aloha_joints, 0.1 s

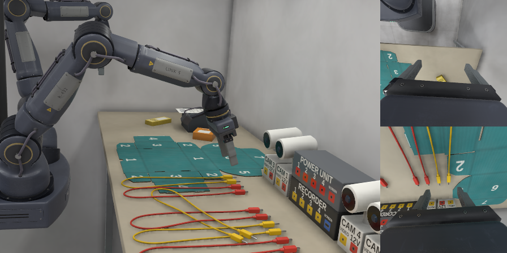R joints -2 33 -3 73 -21 54 4, 622 -263 77, 34 1 -94, -3 100 0, 67. L joints 23 -14 7 95 -17 93 -18, 283 380 219, 0 0 -100, 0 100 0, 110. Torso joints 404. Base. Camera 234 -1405 466, 22 94 -25, 97 -21 7
[0.409, -0.244, 0.130, 1.650, -0.305, 1.631, -0.315, 1.00, -0.032, 0.580, -0.044, 1.280, -0.363, 0.946, 0.075, 0.61, 0.404, 0.000, 0.000, 0.000]

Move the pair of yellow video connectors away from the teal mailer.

[0.409, -0.243, 0.131, 1.649, -0.305, 1.631, -0.314, 1.00, -0.023, 0.596, -0.049, 1.311, -0.366, 0.897, 0.081, 0.61, 0.403, 0.000, 0.000, 0.000]
